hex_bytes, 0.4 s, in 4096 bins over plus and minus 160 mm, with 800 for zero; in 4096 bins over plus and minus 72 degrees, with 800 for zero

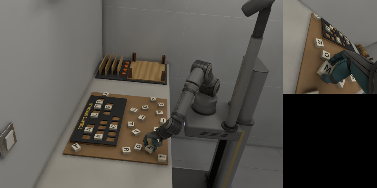R 101 889 959, 0 100 0, -73 0 69, 34, tips 13 16 104, 17 62 105, 3 63 105. Base. Camera 939, 3 52 86, 100 -6 0

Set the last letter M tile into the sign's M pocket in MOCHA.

967B4C6C38007FD694C1D7F88117FC8037DE7F27FC7DD7FD800800800
